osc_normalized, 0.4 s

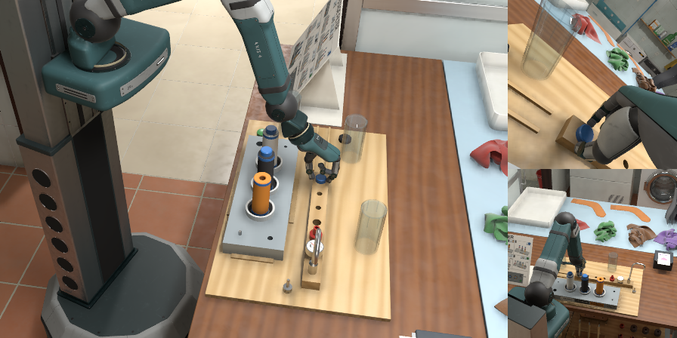R 606 122 52, 0 0 -100, 98 19 0, 17, tips 15 23 124, 15 66 126, 6 43 74. Base. Camera 923 -1009 1096, -31 68 -66, 90 43 3

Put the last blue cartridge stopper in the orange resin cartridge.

[0.000, 0.000, 0.000, 0.000, 0.000, 0.000, 1.00, 0.000, 0.017, 0.000, 0.002, -0.032, -0.006, 0.000, 0.000, 0.000, 0.000, 0.000, 0.000]
